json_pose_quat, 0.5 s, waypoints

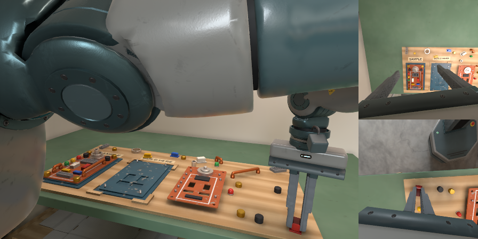R 335 -524 26, 0 0 -100, 36 93 0, 13. L 679 20 269, 0 0 -100, 0 -100 0, 128. Base. Camera -135 -332 328, 97 13 -20, 14 -99 3
{"right": {"position": [0.335, -0.524, 0.026], "rotation": [0.001, -0.183, -0.983, 0.000], "gripper": 0.013}, "left": {"position": [0.679, 0.020, 0.269], "rotation": [0.001, -1.000, 0.000, 0.001], "gripper": 0.128}, "base": [0.000, 0.000, 0.000]}

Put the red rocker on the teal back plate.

{"right": {"position": [0.339, -0.518, 0.056], "rotation": [-0.001, -0.178, -0.984, -0.001], "gripper": 0.000}, "left": {"position": [0.680, 0.020, 0.269], "rotation": [0.000, -1.000, 0.000, 0.001]}, "base": [0.000, 0.000, 0.001]}
